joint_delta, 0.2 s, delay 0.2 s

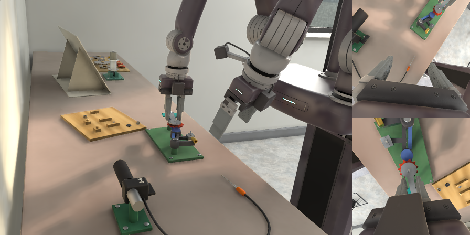R joints -2 12 47 104 0 17 -79, 363 -180 74, 1 0 -100, 99 -17 1, 26. L joints 8 -1 39 115 48 36 67, 351 132 171, 8 -42 -90, -90 -43 13, 94. Torso joints 753. Base. Camera 718 709 419, -36 -87 -34, -93 35 7

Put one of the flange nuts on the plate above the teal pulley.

R537472459501511568591494 B500500500
